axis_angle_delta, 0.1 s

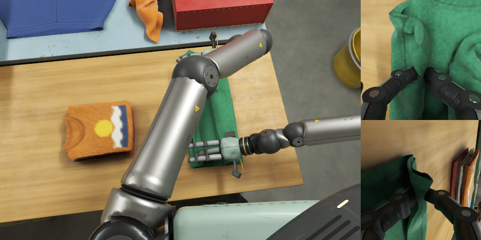R 293 53 40, -6 86 -51, -3 51 86, 0, tips 0 -11 145, 23 78 145, 0 6 148, -23 77 145. L 627 45 46, 18 46 -87, 6 -89 -46, 1, tips 0 11 146, 23 -77 145, 0 -8 148, -23 -78 145. Base. Camera 155 143 913, 30 -2 -95, -4 -100 1

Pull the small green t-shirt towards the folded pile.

right position: 0.0 -0.1 0.1; rotation: 1.00 0.05 0.00 6.1; thumb: 0.0 1.6 -0.7; index: 0.0 0.1 0.0; middle: 0.0 -2.5 -1.4; ring: 0.0 0.0 0.0
left position: 0.0 0.0 0.0; gripper: 0.0; thumb: 0.0 -1.0 -0.4; middle: 0.0 1.5 -0.6; ring: 0.0 0.0 0.0
base: 0.0 0.0 0.0
